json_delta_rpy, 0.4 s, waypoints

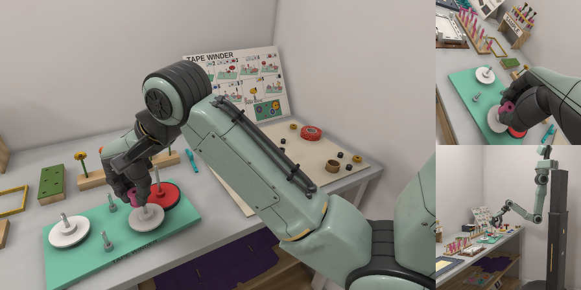R 376 353 133, 0 -1 -100, 71 70 -1, 11, tips 20 40 148, 31 69 150, 9 71 150, -13 51 68. Base. Camera -12 271 483, 82 -18 -54, -21 -98 0

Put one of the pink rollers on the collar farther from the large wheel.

{"arm": {"position": {"x": -25.7, "y": 67.5, "z": -18.2}, "rotation": {"roll": 0.6, "pitch": 0.0, "yaw": 4.1}, "grip": 0.00, "thumb": {"thumb_x": 0.6, "thumb_y": 11.9, "thumb_z": -3.4}, "index": {"index_x": -1.3, "index_y": -6.1, "index_z": -1.9}, "middle": {"middle_x": -0.4, "middle_y": -6.7, "middle_z": -2.8}, "ring": {"ring_x": 0.0, "ring_y": 0.0, "ring_z": -0.1}}, "base": {"forward": -0.1, "left": 0.0, "turn_left": 0.0}}
